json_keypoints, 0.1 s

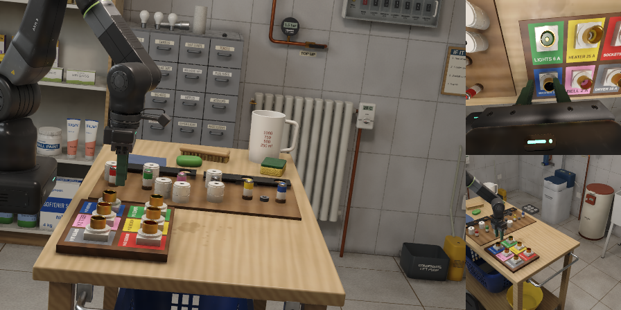R 374 -257 944, 0 -1 -100, 0 -100 1, 40. Base. Camera 502 -1957 1447, 7 97 -24, 99 -4 10
{"arm": {"points": [374.3, -256.0, 1064.2, 374.2, -226.8, 944.0, 374.3, -286.7, 944.3]}, "base": [0.0, 0.0, 0.000]}

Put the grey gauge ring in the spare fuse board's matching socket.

{"arm": {"points": [418.0, -232.3, 1073.4, 417.9, -203.0, 953.3, 418.0, -262.8, 953.6]}}
